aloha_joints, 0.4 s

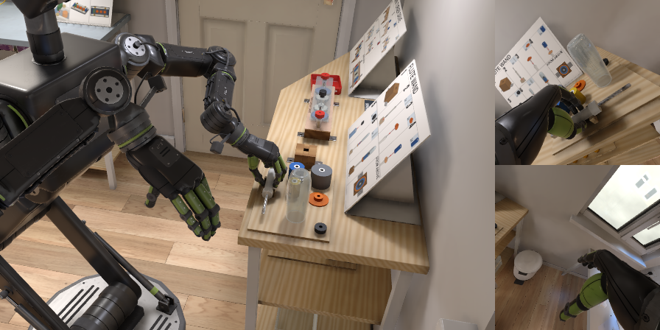R joints 104 53 -70 115 -102 97 -121, 461 -205 1106, 0 0 -100, 100 0 0, 96, tips 15 -12 123, 21 106 124, 4 106 125, -13 107 122, -28 104 102. L joints 46 64 -68 134 15 -83 84, 435 257 839, 21 6 -98, -95 -24 -22, 19, tips 15 -31 125, 24 -65 126, 6 -65 126, -10 -40 66, -21 -39 60. Torso joints 363. Base. Camera 786 -693 1623, -32 74 -59, 91 42 3
[0.798, 1.117, -1.180, 2.340, 0.261, -1.445, 1.472, 0.20, 0.015, -0.031, 0.125, 0.024, -0.065, 0.126, 0.006, -0.065, 0.126, -0.010, -0.040, 0.066, -0.021, -0.039, 0.060, 1.816, 0.919, -1.228, 2.003, -1.781, 1.686, -2.112, 1.00, 0.015, -0.012, 0.123, 0.021, 0.106, 0.124, 0.004, 0.106, 0.125, -0.013, 0.107, 0.122, -0.028, 0.104, 0.102, 0.363, 0.000, 0.000, 0.000]

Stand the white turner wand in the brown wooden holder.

[0.798, 1.117, -1.180, 2.340, 0.261, -1.445, 1.473, 0.01, 0.017, -0.054, 0.116, 0.022, -0.054, 0.122, 0.006, -0.053, 0.121, -0.010, -0.040, 0.064, -0.021, -0.039, 0.057, 1.816, 0.919, -1.228, 2.003, -1.781, 1.686, -2.112, 1.00, 0.015, -0.012, 0.123, 0.021, 0.106, 0.124, 0.004, 0.106, 0.125, -0.013, 0.107, 0.122, -0.028, 0.104, 0.102, 0.363, 0.000, 0.000, 0.000]
